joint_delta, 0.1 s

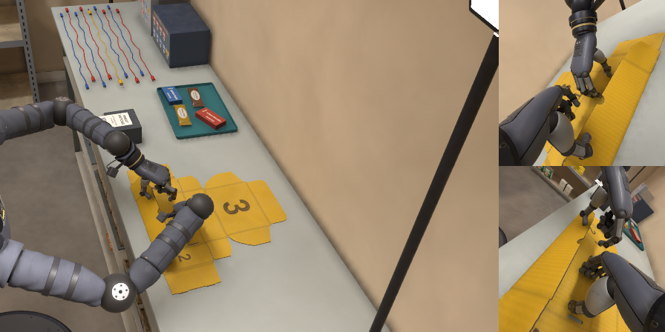R joints 65 23 -50 70 87 -85 -55, 599 -86 18, 2 0 -100, -1 100 0, 56, tips 15 11 125, 21 83 126, 4 82 125, -12 83 122, -27 85 109. L joints 73 34 -73 108 49 -64 41, 562 25 55, 14 -9 -99, -82 55 -16, 35, tips 14 -13 112, 15 -82 114, 6 -44 74, -10 -40 66, -21 -39 59. Torso joints 613. Base. Camera 215 -1194 1260, 36 68 -64, 92 -39 10

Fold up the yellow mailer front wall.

R486496495483497509485485t503506500i500501500m500500500r500500500l500501500 L509528504520588520403499t498499500i500500500m500500499r500500500l500500500 T499 B500500500
